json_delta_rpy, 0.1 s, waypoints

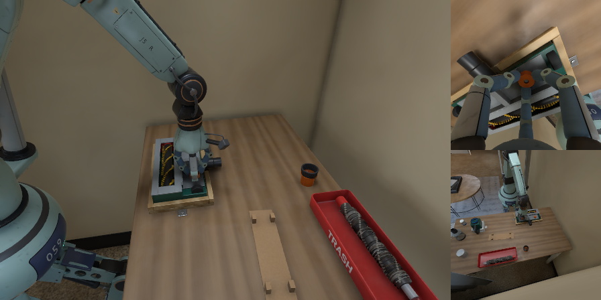R 389 137 57, -1 0 -100, -81 -58 0, 22, tips 0 -19 145, 17 9 146, -16 10 146. Base. Camera 455 -423 517, 3 82 -57, 100 -4 -1

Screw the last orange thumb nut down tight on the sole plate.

{"arm": {"position": {"x": 0.7, "y": -0.6, "z": 5.8}, "rotation": {"roll": 0.0, "pitch": 0.0, "yaw": 24.9}, "grip": 0.21, "thumb": {"thumb_x": 0.0, "thumb_y": -4.0, "thumb_z": 0.0}, "index": {"index_x": 3.0, "index_y": 2.0, "index_z": 0.0}, "middle": {"middle_x": -3.0, "middle_y": 2.0, "middle_z": 0.0}}, "base": {"forward": -0.4, "left": 0.2, "turn_left": 0.0}}
